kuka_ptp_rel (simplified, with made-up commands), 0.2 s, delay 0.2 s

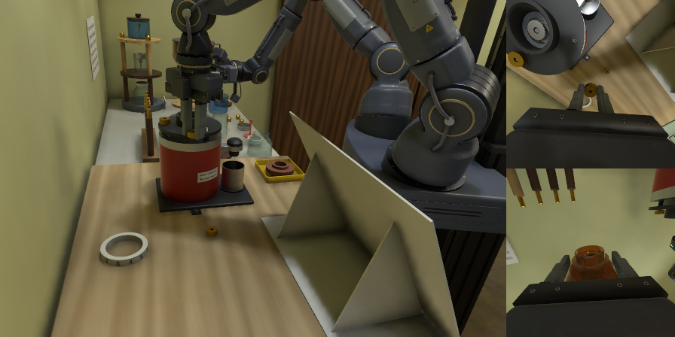R joints 18 44 -11 100 -67 -69 20, 620 -246 262, 82 57 0, -57 82 0, 79. L joints -31 46 -32 81 3 60 63, 543 143 219, 1 0 -100, -85 53 0, 23. Torso joints 534. Base. Camera 406 836 470, 1 -91 -42, -100 -5 7

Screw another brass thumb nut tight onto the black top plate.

R: GRIP(77.4)
L: PTP_REL {A1 -3.99, A2 4.92, A3 -1.44, A4 -5.23, A5 3.44, A6 2.70, A7 14.60}
L: GRIP(19.3)
